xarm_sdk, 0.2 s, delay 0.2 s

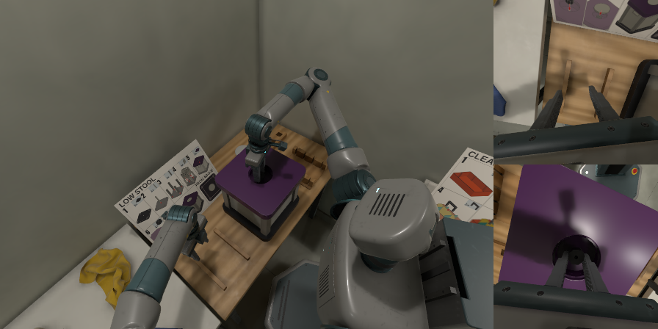R 402 -308 243, 0 0 -100, 17 99 0, 32. L 550 1 141, 0 0 -100, -7 -100 0, 60. Base. Camera 260 227 1018, 21 -58 -79, -96 -28 -5
right.set_servo_cartesian([402.2, -308.0, 242.6, 179.9, 0.0, 170.3])
right.set_gripper_position(214)
left.set_servo_cartesian([550.3, 1.3, 141.0, -179.9, 0.2, -4.0])
left.set_gripper_position(401)
base.move(0.0, 0.0, 0.0)

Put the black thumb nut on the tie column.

right.set_servo_cartesian([398.8, -312.2, 240.4, 180.0, -0.1, 110.5])
right.set_gripper_position(149)
left.set_servo_cartesian([550.4, 1.3, 141.0, -179.9, 0.2, -4.0])
base.move(0.1, 0.0, 0.0)
